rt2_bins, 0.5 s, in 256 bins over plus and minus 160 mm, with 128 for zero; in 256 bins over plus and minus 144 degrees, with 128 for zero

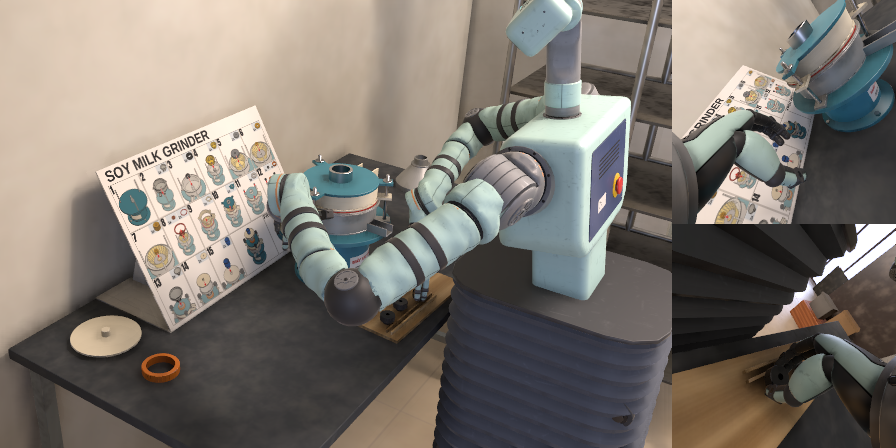R 291 5 29, 1 0 -100, -42 91 0, 24, tips 13 21 104, 20 57 105, 6 58 105. L 514 228 195, 13 -12 -98, -69 70 -18, 44, tips 13 -11 105, 20 -67 105, 6 -68 105. Base. Camera -315 1410 978, 45 -76 -46, -85 -53 5

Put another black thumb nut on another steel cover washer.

0 132 122 147 128 128 128 225 128 126 129 129 129 129 128 129 128 109 118 115 129 129 123 119 128 128 128 128 128 128 128 129 128 128 128 128
